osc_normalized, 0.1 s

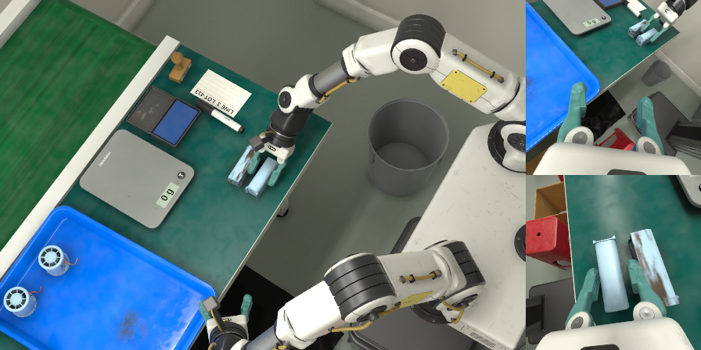R 517 98 22, 5 69 -72, 100 -1 6, 38. L 402 410 134, 52 -60 -61, -77 -63 -4, 72. Camera 76 642 1642, 25 -31 -92, -85 -53 -5

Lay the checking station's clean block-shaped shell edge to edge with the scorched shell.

[0.000, -0.001, 0.034, 0.002, -0.080, 0.002, -0.99, 0.000, 0.000, 0.000, 0.000, 0.000, 0.000, -1.00]
